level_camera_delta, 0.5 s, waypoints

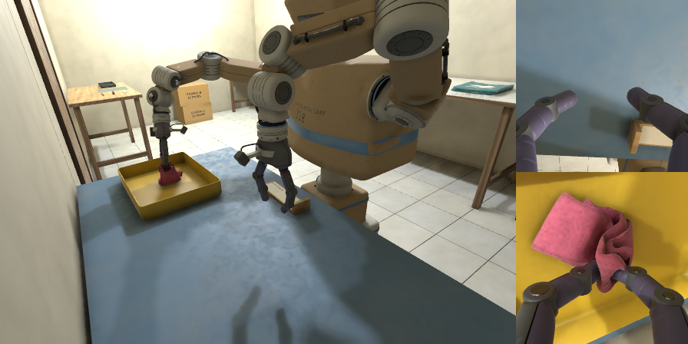R -345 390 899, 2 91 -42, 44 -39 -81, 1, tips 0 -6 146, 0 12 147. L 19 327 531, 0 100 0, -62 0 78, 46, tips 0 31 146, 0 -31 146. Base. Camera 450, -2 43 90, 100 5 0

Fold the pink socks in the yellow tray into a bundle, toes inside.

R498503505518504508509t500486500i500507499 L500500500500500500499t500500500i500500500 B500500500
